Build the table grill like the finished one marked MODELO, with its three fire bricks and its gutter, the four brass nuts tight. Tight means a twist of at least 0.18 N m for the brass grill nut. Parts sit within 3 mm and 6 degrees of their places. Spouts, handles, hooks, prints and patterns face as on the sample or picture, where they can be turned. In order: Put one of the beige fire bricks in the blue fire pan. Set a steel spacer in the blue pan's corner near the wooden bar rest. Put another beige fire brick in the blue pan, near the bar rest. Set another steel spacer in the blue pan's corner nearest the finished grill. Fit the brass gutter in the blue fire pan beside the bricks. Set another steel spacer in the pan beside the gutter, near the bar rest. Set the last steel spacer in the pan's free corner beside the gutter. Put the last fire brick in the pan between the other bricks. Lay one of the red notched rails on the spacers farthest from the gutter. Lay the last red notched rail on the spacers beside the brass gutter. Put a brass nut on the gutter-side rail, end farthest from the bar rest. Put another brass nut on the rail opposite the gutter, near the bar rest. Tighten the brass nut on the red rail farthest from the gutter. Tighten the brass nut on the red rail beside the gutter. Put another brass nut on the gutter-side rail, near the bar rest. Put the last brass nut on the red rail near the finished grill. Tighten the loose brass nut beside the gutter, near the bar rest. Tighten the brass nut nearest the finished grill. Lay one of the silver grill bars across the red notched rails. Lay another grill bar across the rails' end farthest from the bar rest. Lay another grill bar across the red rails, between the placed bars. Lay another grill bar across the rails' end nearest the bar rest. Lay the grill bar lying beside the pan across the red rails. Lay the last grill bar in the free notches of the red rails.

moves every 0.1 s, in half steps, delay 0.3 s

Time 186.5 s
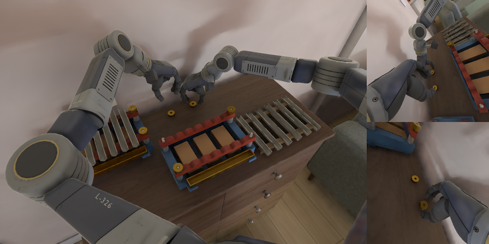C552 R501663405500600500405500532035t515522624i524572625m506572625r490540566l479539560e598606367 L482624375500600500424500435036t516479624i524428625m506428625r490460566l478461560e450575284

hold
hold
R501510496
R501520496
R500522498 L501500496
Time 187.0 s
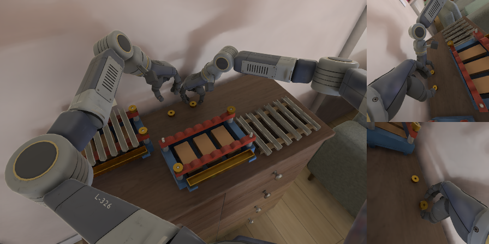C552 R501663405500600500405500532035t515522624i524572625m506572625r490540566l479539560e598606367 L482624375500600500424500435036t516479624i524428625m506428625r490460566l478461560e450575284

R500516498
R500508498
hold
hold
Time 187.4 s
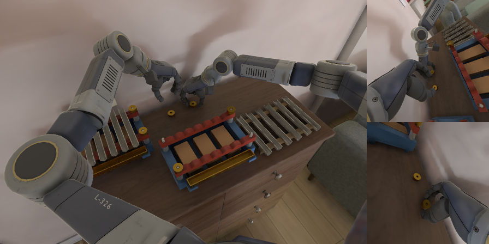C552 R501667405500600500405500532035t515522624i524572625m506572625r490540566l479539560e597608366 L482624375500600500424500435036t516479624i524428625m506428625r490460566l478461560e450575284

L502498498
Rt500504500i500496500m500496500 L502500498500498500500
Ri500495500m500495500 L502508502500492500500
R501500496t500504500i500495500m500495500 L499516506500486500500
Rt500504500i500495500m500495500 L498520508500482500500
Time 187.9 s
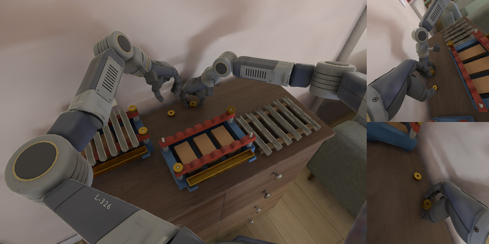C552 R501668405500600500405500532035t515522624i524572625m506572625r490540566l479539560e597608366 L482624375500600500424500435036t516479624i524428625m506428625r490460566l478461560e450575284

R500500498i500495500m500495500 L500520508500482500500
Rt500504500i500495500m500495500 L500520508500482500500
Rt500499500i500495500m500500499 L500520508502482500500
Ri500494500m500501499 L498522510502482500500
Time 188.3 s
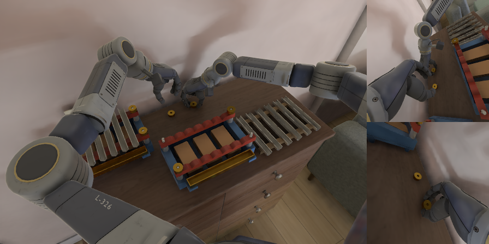C552 R501668405500600500405500532026t515526624i524567625m506567625r490540566l479539560e597608365 L482627377500600500430500428036t516479624i524428625m506428625r490460566l478461560e450576284

Rt500502499i500499499m500498499 L498522508500482500500e503500505
Rt501510498i499498499m500495499r500500499l500501499 L500520508500482500500e505498507
R503494497t501513497i499498498m500493498r500500497l500500497 L500518508500482500500e505502507
R503464497t501511498i499497499m500495499l501500497 L500520508500482500500e505500507
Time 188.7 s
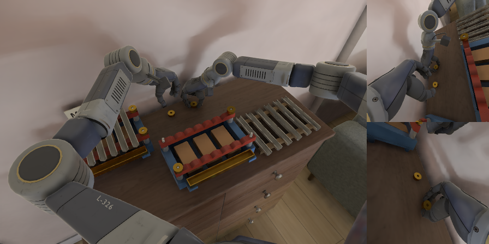C552 R501668405500600500405500532023t515525625i524561626m506565625r490540566l479539560e597608365 L481633380500600500442500418036t516479624i524428625m506428625r490460566l478461560e450578283

R502430498t500510498i499495499m500493498r500500497l501500497e506466518 L500520508502482500500
R500406498t500512497r500500497l501501497e504450519 L500518508502482500500
R501400494t501513496i499494498m500491496r500500497e502452517 L498520508500482500500
R510402484500498500500t501515496i499493498r500500497l500500498e512462513 L498522508500482500500
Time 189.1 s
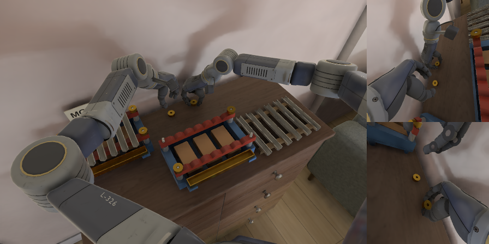C552 R501663405500600500405500532020t515528624i524562625m506565626r490540564l479539557e597608366 L481638382500600500454500411036t516479624i524428625m506428625r490460566l478461560e450577284

R522410472500496500500t501517495m499490496r500500497l500500498e527466510 L498520510500482502500
R541438452500488500500i499493498l500500498e544478505 L500520508500482502500
R554464432498480500500r500501498l500501498e558498496 L500520508502482500500
R562482423498476500500r500501498e561508491 L500520508502482500500
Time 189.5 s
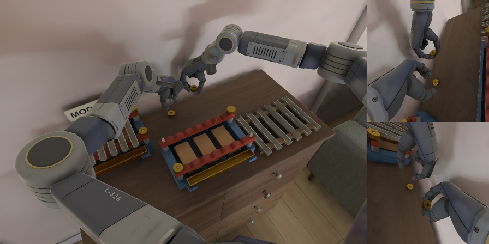C552 R503642403500600501405500531019t516528624i524561625m507564625r490540560l479540554e600598370 L481643384500600500467500406036t516479624i524428625m506428625r490460566l478461560e451576286

R562490419500474500500 L500520508500482500500
R562494419500474500500 L498520508500482500500
R562494419498476500500t500516495r499501499l500501499 L498520508500482500500
R562494419498476500500e556512477 L498520508500482500500
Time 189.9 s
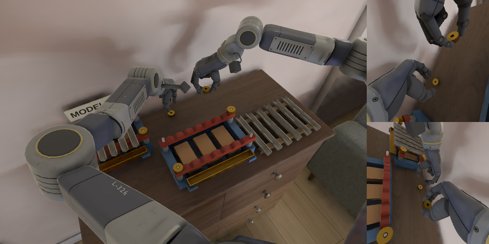C552 R514635388500600500401500516019t516529624i524561625m506564625r491541558l479541552e613596369 L480648387500600500481500402036t516479624i524428625m506428625r490460566l478461560e453575288

R561494419498474500500e554506477 L498520508502482500500
R562494419498474500500r500502499e551512472 L498520508500482500500
R561494419498476500500e550512470 L498520508500482500500
R560498421498476500500e544512469 L501522506500484502500
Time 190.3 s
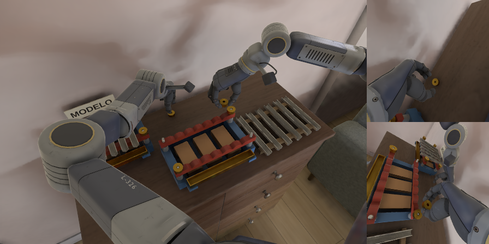C552 R526633373499600501400499500018t516529624i524561625m506564625r490541557l478541551e627599364 L480652389500600500493500400036t516479624i524428625m506428625r490460566l478461560e456575292

R555502426500476500500e542512468 L499522506500484502500
R540512447500482500500 L499522506500482500500
R521520470498488500500 L499520506502482500500
R507516485 L497518503502486500500
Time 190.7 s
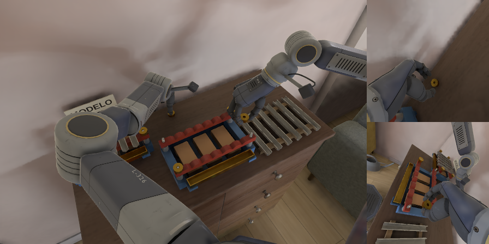C552 R541633353500600500402500479018t516529624i524561625m506564625r490543556l478542551e639602357 L480658392500600499508499400036t516479624i524428625m506428625r490460566l478461560e459576295

R501506494t498511498i499496499m500492497 L500512502
L498506498500496500500
hold
Rt500512497
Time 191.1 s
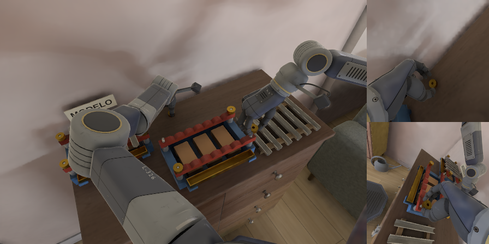C552 R546636347500600500404499472018t516529624i524561625m506564625r490543556l478542551e644605352 L480662393500600500519500402036t516479624i524428625m506428625r490460566l478461560e463577299

hold
hold
hold
R498498498
hold
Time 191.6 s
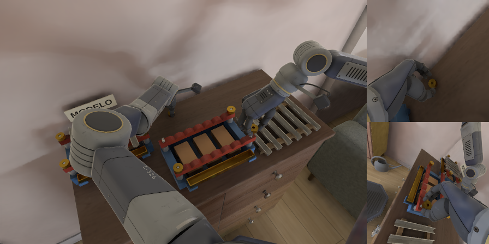C552 R546636348500600500404500472019t514528625i524560625m506564625r490543556l478542551e644605352 L479663393500600500520500402036t516479624i524428625m506428625r490460566l478461560e463578299

hold
R497502493502500498500 L500504498
R496506491505500497500 L500508498
R495508493 L501512496
R497506495 L501512496
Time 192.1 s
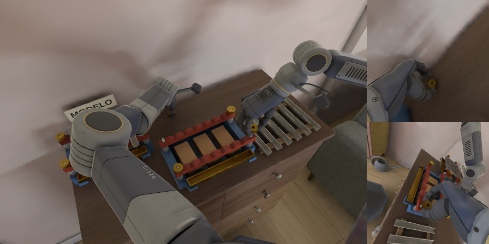C552 R546636348500600500404500472019t514528625i524560625m506564625r490543556l478542551e644605352 L479663393500600500520500402036t516479624i524428625m506428625r490460566l478461560e463578299

R500504498 L500512498
R500504498 L500510498
R500506498 L501508496
L501506496
